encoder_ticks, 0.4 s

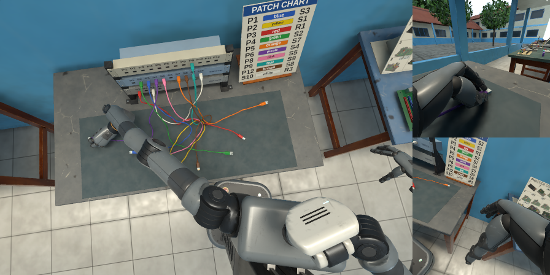R joints -52 50 53 138 97 -70 -4, 309 -421 224, -7 29 -95, 98 18 -2, 96, tips 17 -13 122, 29 106 123, 6 107 125, -18 107 121. L joints 44 62 -114 19 -98 66 -19, 312 823 19, -1 68 -73, 92 -28 -27, 6, tips 18 -36 123, 24 -57 125, 6 -58 124, -13 -40 64. Torso joints 677. Base. Camera 127 240 1196, 21 3 -98, 12 -99 0
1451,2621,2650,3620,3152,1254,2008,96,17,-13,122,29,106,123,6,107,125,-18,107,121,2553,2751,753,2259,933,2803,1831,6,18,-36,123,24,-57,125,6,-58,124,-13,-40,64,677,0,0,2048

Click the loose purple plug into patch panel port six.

1451,2621,2651,3622,3152,1254,2010,96,17,-13,122,29,106,124,6,107,125,-18,107,121,2562,2765,749,2283,929,2804,1837,0,19,-50,118,23,-48,121,6,-52,122,-13,-40,60,677,0,0,2048
